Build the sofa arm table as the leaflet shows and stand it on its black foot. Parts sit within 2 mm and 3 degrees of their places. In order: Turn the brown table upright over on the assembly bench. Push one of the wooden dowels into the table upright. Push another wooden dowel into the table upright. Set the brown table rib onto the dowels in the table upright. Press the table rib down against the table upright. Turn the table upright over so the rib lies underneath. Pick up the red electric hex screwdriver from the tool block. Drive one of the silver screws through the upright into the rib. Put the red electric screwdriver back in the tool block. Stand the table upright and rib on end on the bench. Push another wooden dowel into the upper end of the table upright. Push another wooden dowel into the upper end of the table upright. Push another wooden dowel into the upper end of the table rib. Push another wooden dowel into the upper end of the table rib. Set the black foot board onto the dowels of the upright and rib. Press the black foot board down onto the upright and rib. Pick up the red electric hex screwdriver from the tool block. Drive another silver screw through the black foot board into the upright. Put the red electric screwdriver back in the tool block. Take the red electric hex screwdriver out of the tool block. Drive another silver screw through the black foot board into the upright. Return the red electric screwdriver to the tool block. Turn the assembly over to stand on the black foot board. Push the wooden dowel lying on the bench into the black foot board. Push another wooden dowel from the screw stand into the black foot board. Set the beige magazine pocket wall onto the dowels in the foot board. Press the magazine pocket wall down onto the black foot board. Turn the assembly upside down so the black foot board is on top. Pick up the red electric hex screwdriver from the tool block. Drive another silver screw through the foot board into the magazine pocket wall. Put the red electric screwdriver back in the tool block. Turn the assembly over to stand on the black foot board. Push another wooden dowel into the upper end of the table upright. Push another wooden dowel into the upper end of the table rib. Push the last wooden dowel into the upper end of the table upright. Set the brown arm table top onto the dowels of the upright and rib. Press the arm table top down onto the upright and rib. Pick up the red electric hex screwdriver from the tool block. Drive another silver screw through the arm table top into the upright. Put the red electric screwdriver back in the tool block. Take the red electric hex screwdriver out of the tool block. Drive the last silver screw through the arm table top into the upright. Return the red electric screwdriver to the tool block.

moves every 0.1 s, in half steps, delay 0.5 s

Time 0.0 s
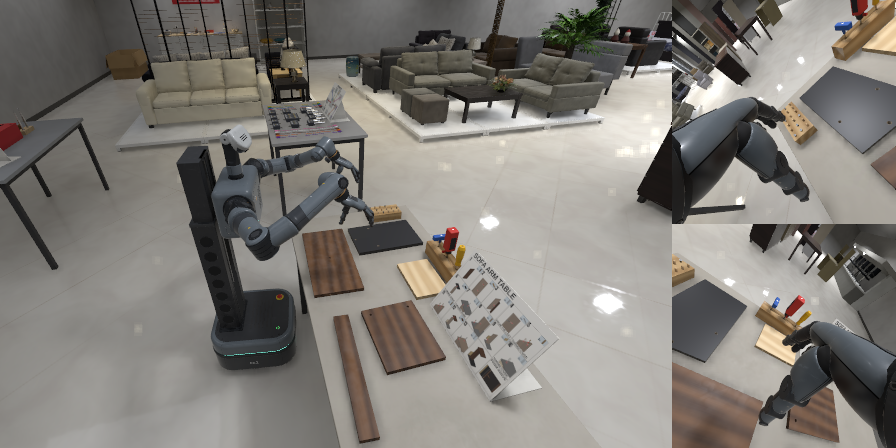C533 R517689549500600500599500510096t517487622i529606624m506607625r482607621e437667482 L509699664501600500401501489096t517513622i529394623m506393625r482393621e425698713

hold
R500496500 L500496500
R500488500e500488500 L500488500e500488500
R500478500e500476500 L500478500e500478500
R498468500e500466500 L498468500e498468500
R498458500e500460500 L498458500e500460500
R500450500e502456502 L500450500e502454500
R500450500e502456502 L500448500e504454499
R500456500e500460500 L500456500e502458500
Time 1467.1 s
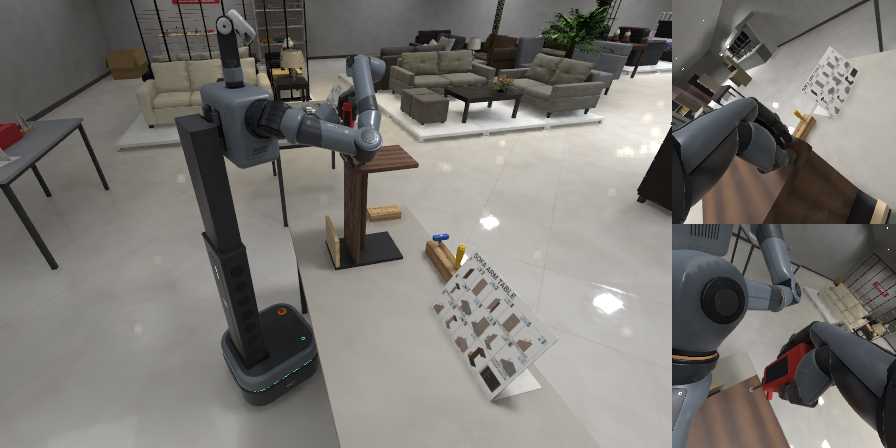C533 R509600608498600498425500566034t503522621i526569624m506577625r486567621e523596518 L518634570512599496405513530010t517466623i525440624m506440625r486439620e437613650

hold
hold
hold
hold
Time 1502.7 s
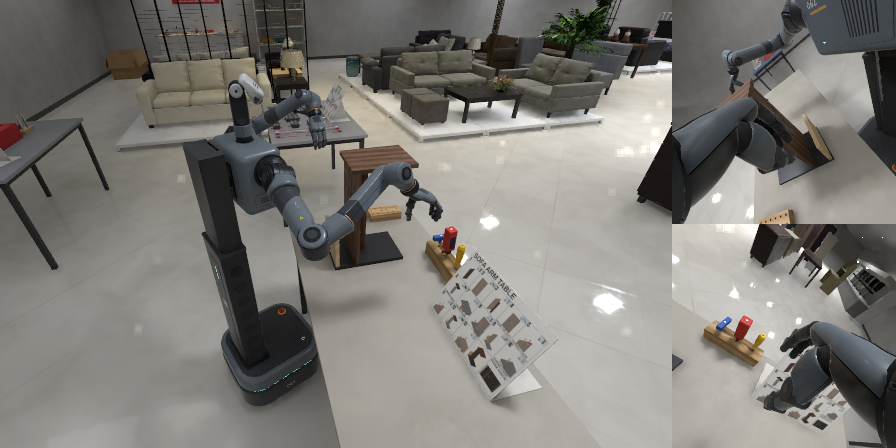C533 R574663518503600504598497520072t517502624i528591625m506591625r483591621e482649460 L473644647504599489468512594010t517466623i525440624m506440625r486439620e388637683

hold
hold
hold
hold
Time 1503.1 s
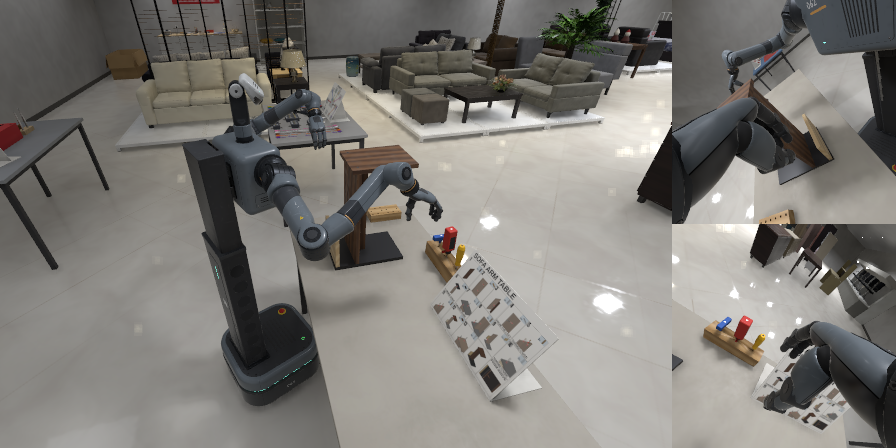C533 R574663519503600504598497520072t517502624i528591625m506591625r483591621e482649460 L473644647504599489468512594010t517466623i525440624m506440625r486439620e388637683

done
